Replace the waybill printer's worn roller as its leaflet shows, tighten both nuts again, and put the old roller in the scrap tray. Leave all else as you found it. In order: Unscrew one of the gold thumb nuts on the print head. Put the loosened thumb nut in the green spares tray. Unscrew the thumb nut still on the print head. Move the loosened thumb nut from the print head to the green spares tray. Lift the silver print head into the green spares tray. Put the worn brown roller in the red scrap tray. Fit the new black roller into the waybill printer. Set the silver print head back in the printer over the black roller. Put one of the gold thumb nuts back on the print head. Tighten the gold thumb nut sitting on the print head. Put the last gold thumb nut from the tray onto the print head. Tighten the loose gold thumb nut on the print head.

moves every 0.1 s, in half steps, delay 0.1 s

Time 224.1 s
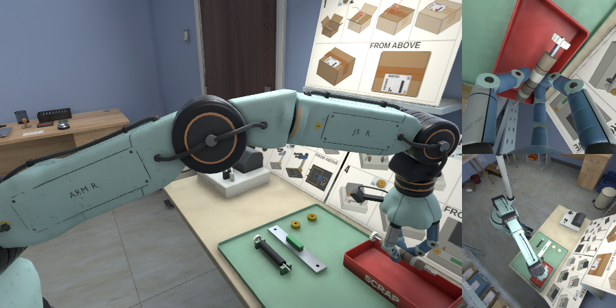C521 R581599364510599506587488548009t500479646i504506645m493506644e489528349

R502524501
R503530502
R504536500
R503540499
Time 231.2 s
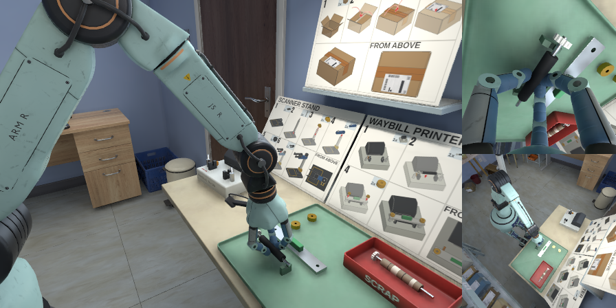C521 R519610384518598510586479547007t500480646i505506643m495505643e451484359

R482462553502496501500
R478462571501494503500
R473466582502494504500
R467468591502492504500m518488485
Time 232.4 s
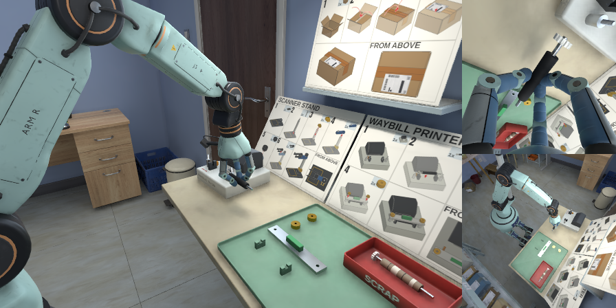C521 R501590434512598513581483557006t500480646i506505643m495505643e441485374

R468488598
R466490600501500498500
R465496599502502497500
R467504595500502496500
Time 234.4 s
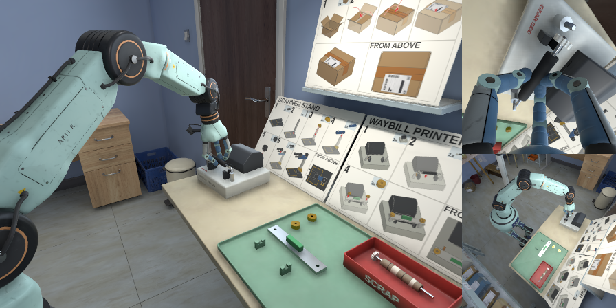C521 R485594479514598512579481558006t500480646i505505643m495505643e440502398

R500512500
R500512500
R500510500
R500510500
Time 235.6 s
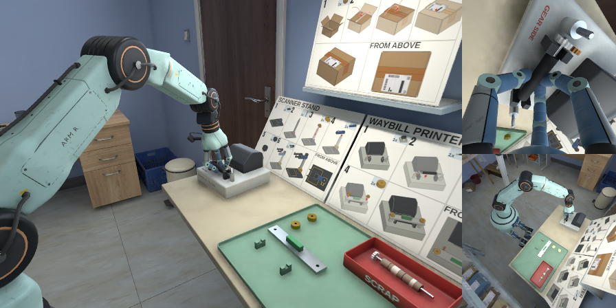C521 R485601479514598512579481558006t500480646i505505643m495505643e441505400

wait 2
Rt500511496i491493494m510493494
Rt500501500i500499500m500499500
R498500499t500498500i502500500m498500500
R498500499t500496500i503501500m496501500
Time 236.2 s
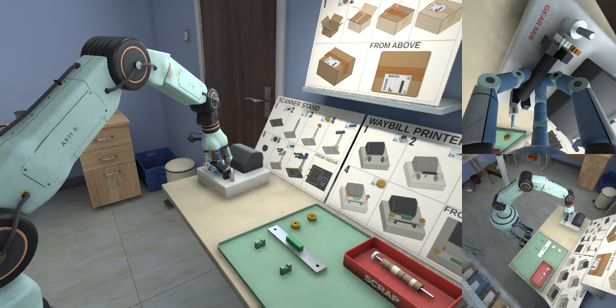C521 R485601479514598512579481558010t500479647i506507644m494507644e441505400

R500496500t500493499i510504500m487505500
R498488499t500492500i514504502m483506502
R499478497t500497500i516505503m482506502
R503470495t500503500i508502502m492502502
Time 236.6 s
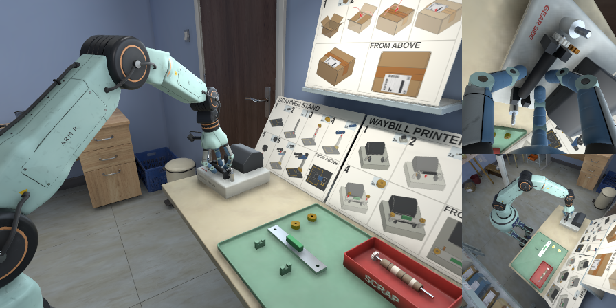C521 R485600479514598512579481558031t500471646i517511645m482512645e441505399

R511462483m499500501
R518458469i499500501
R528458449499500502500
R536466433
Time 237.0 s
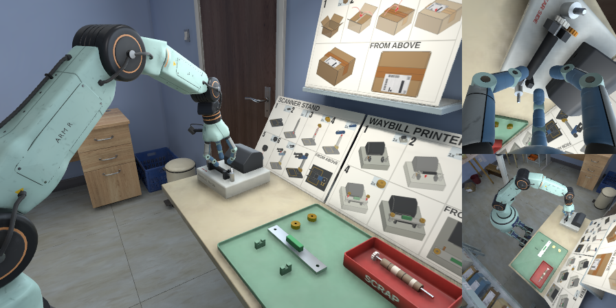C521 R488591474514598512579481558035t500475646i522513646m478513646e440500395

R542478420496500502500
R546490413493502503500
R549502413492502505500
R550508411492502505500
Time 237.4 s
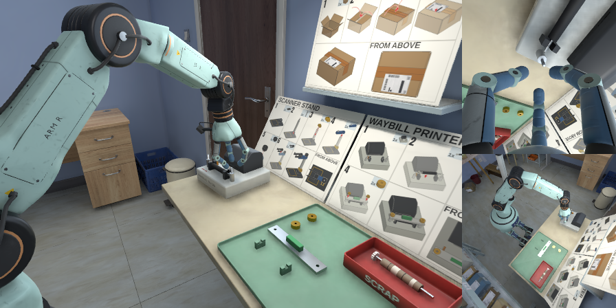C521 R497587456513599510580484558034t500475646i521513647m478512646e442493386

R549514410494504506500
R549518410493504507500
R549518413494504506500
R549520413494506506500
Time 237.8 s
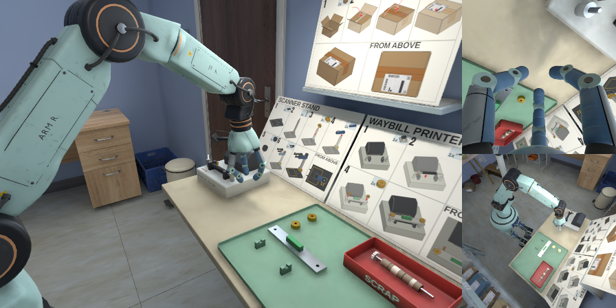C521 R508591437508600505582491557034t500475646i521513647m478512646e447491379

R549518410494506506500
R549520410495506504500
R548522412497506505500
R549524413497506505500
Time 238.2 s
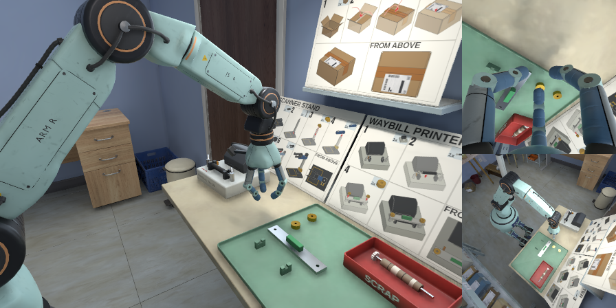C521 R519595417504600502584495554034t500475646i521513647m478512646e452491373

R549526413498506503500
R546526418498506503500
R539524428498504503500
R532520442499504502500
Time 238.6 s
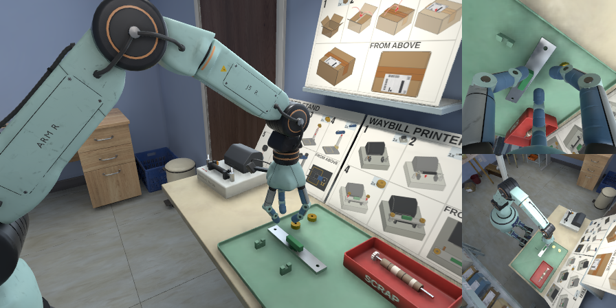C521 R530601399501600500587499550034t500475646i521513647m478512646e460494367

R521514461
R512510474500502500500
R505504489
hold
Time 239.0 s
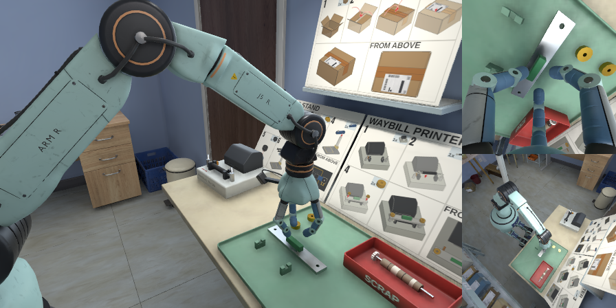C521 R533603391500600501587500549034t500475646i521513647m478512646e464496364

hold
R500506500
R501512498
R499518497
R498524499499502502500
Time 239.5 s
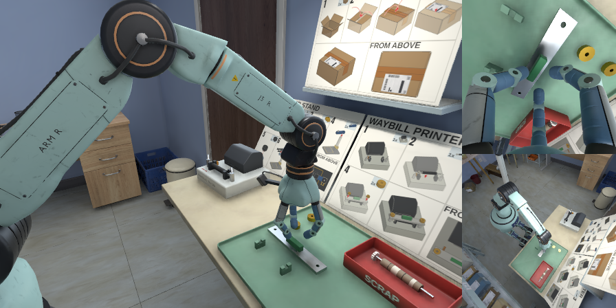C521 R534605391500600501587500549034t500475646i521513647m478512646e464496364

R498526499
R500524500
R500518500
R500510500t500504501i495497500m504498501
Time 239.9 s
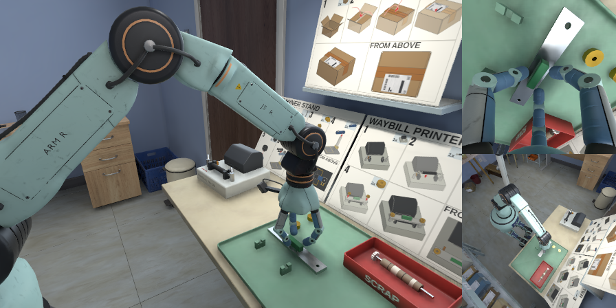C521 R534610390499600500588501548034t500475646i521513647m478512646e466499365

R500506500
R500504500t500504500i495497500m504498500
Rt500506500i495497500m506497500
Rt500506500i495496500m506497500
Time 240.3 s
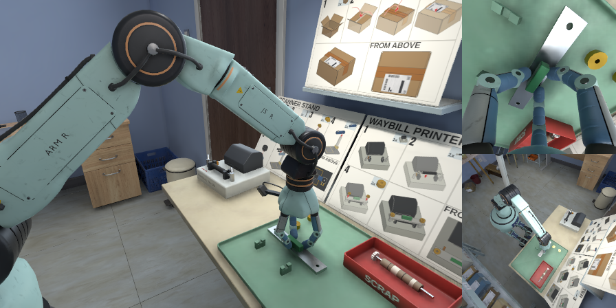C521 R534612390499600500588500548026t500479647i517511647m481511647e467500365

Rt500505500i495496500m505497500
Rt500500499i494496499m502498499
Ri493495499
Rt500500499i493495498
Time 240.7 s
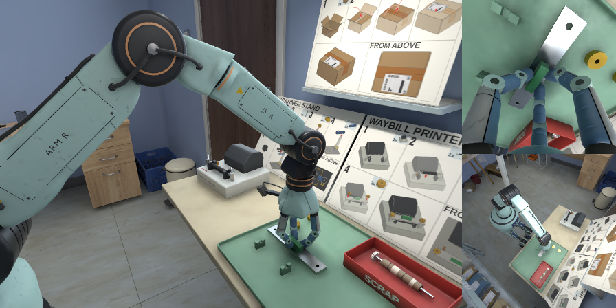C521 R534611390500600500588500548018t500482647i514509648m486509648e467500365

Ri494495499
Rt500505499i495495497m505497498
Rt500510496i490492493m512493494
Rt500515493i484488488m517490490
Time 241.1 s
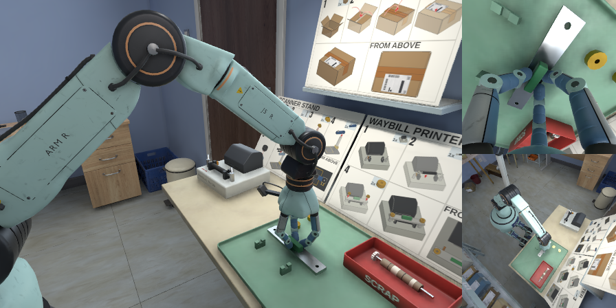C521 R534612390500600500588500548016t500480647i509507648m486509647e467500365

Rt500516492
Ri485488489m512491492
hold
hold
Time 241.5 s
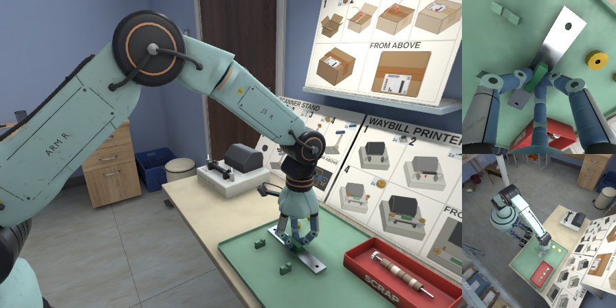C521 R534612390499600500588500548008t500482647i505506645m493507644e467500365

R500494500
R499486502
R496476507
R490468515
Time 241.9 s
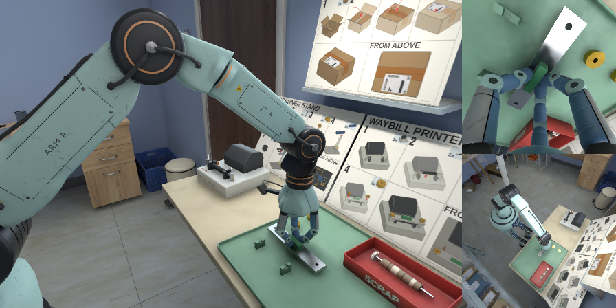C521 R533610391500600500588500548007t500482647i505506645m493506644e466499365

R483460534500498500500
R474454552
R462454570499496502500
R454458582499494502500
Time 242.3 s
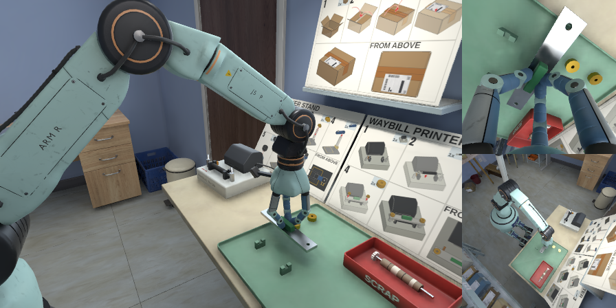C521 R529601399500600500587500549007t500482647i505506645m493506644e461495367

R452460588501494503500
R454462589501496503500
R453464591499496502500
R450462592500494500500
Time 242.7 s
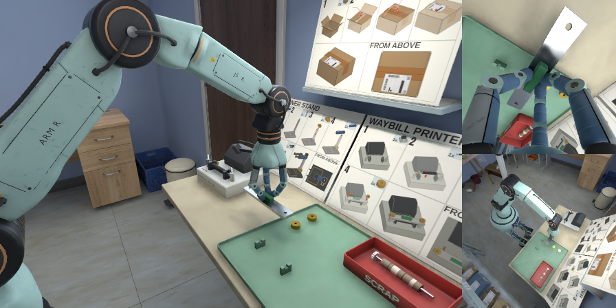C521 R518592419498600499585502552007t500482647i505506645m493506644e455493373

R449464593
R450468592502496501500
R451476594502496501500
R451482594502496501500
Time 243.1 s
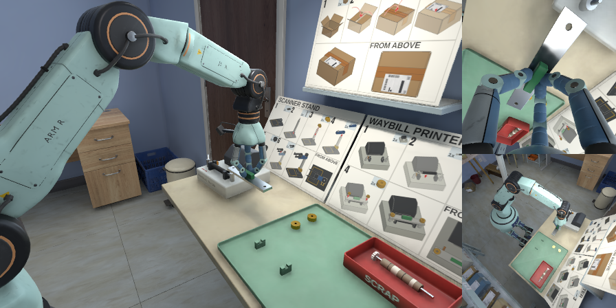C521 R507585439498600499583502555007t500482647i505506645m493506644e450494380

R449490593500496500500
R447498597
R448502599
R451506594501500498500i487488490
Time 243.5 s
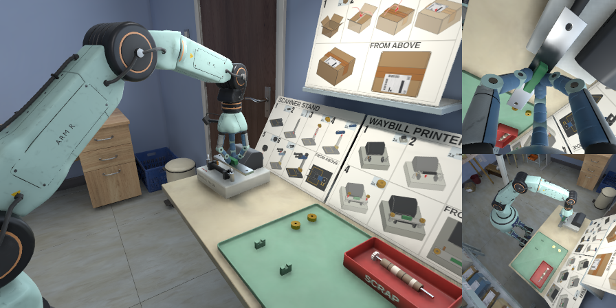C521 R495583460498600499582502557007t500482647i505506645m493506644e447500390

R456508583
R464508567
R475508546503500499500
R485506526
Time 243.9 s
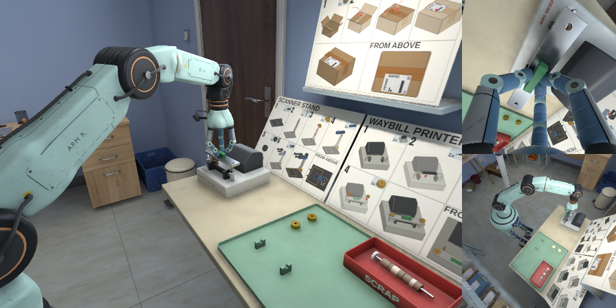C521 R487585475499600499582501557007t500482647i505506645m493506644e445510401

R492502512
hold
hold
hold
R502500501
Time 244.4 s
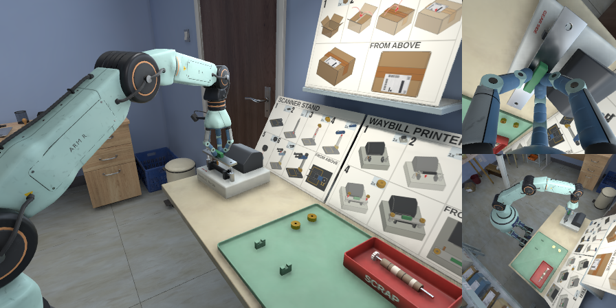C521 R485586479500600500582500557007t500482647i505506645m493506644e444512403

R502506501500500504500
R502510501497498508500
R503512502496498509500
R504512500496498509500
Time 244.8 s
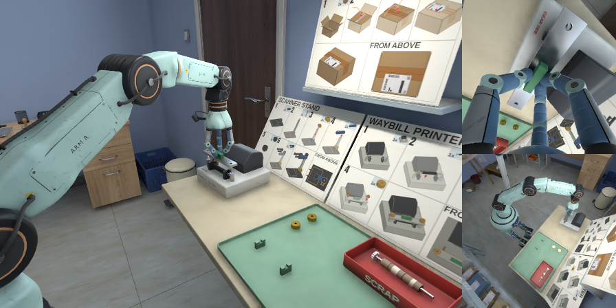C521 R485587479497600499582503557007t500482647i505506645m493506644e445515404

R503510499
R500510500
R498512499
R500512500
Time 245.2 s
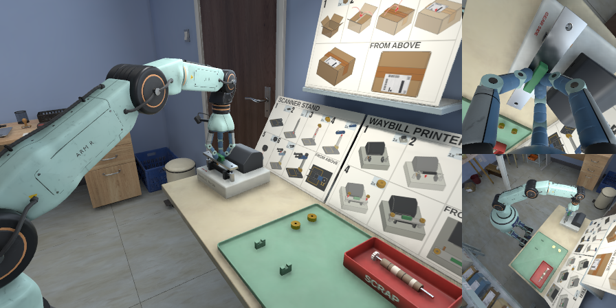C521 R486589480492600497581508558007t500482647i505506645m493506644e447519406

R502510501
R500510500
R500510500i487487490
R500508500
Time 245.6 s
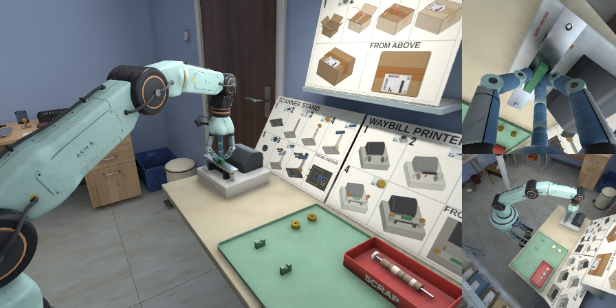C521 R485592480492600497581508558007t500482647i505506645m493506644e447520406

R500508500
hold
hold
Rt500514494i488489491m510492493
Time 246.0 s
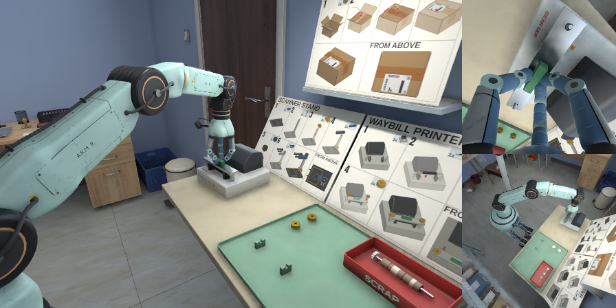C521 R485594480493600497581508558007t500482647i505506645m493506644e447520406

Rt500506497i495494496m505496497
R500498500t500499500i501500500m499500500
R500496500t500497500i502501500m498501500
R500492500t500496500i504502500m496502500
R501488498t500491499i515508500m489505501
R502482497498498499500i517507500m488505502
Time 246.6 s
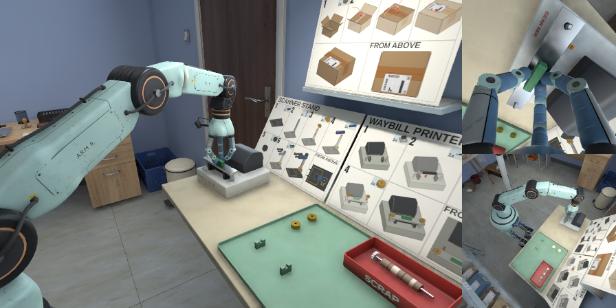C521 R485593480493600497581508558013t500478647i507508646m491508644e447520406

R505476492500496500500t500498500i511504501
R515474481500490500500t500503500
R527476465500484500500
R537484450502476501500i500499500m498500501
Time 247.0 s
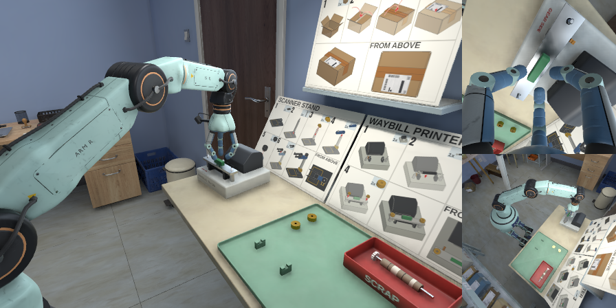C521 R487588477493600497579507561034t500473647i521513646m480512646e447517405

R546492437503470502500
R553496429502466501500
R555502426502466501500
R556508424503466499500
